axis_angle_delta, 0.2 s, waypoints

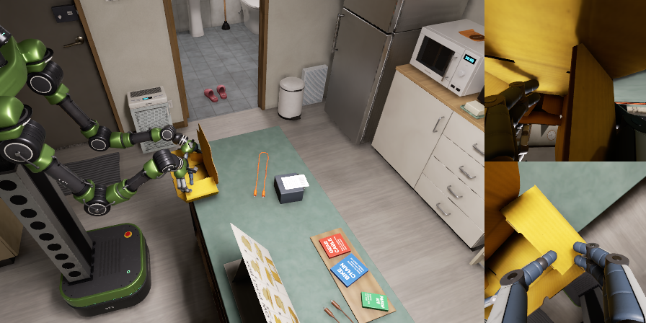R 596 -197 951, 19 -8 -98, -51 -86 -3, 25, tips 0 -21 146, 12 20 147, -12 20 147. L 657 2 863, 22 -76 -62, 95 30 -3, 80, tips 0 51 145, 12 -47 144, -12 -46 147. Base. Camera 598 -1238 2064, 17 70 -69, 97 -25 -2

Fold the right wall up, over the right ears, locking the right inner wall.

right position: 0.2 0.1 -0.2; rotation: 0.29 0.58 0.76 0.3; gripper: 2.8; thumb: 0.0 -0.3 0.1; index: 0.0 0.1 0.0; middle: 0.0 0.0 0.0
left position: -0.6 0.2 -2.5; rotation: 0.76 -0.57 -0.30 3.6; gripper: 7.7; thumb: 0.0 -0.3 0.0; index: 0.0 0.2 0.2; middle: 0.0 0.0 0.0
base: 0.0 0.0 0.0
